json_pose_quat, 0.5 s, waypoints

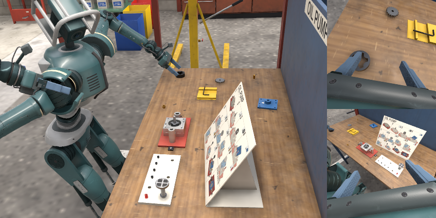R 170 -388 1285, 68 47 -56, 68 -68 26, 110. L 387 543 924, 71 0 -71, 0 -100 0, 92. Base. Camera 692 -1251 1743, -19 84 -51, 98 18 -8
{"right": {"position": [0.170, -0.388, 1.285], "rotation": [0.067, -0.791, -0.392, -0.465], "gripper": 0.110}, "left": {"position": [0.387, 0.543, 0.924], "rotation": [0.001, 0.924, 0.000, 0.381], "gripper": 0.092}, "base": [0.000, 0.000, 0.000]}

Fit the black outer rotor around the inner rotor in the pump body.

{"right": {"position": [0.170, -0.389, 1.285]}, "left": {"position": [0.384, 0.590, 0.930]}}
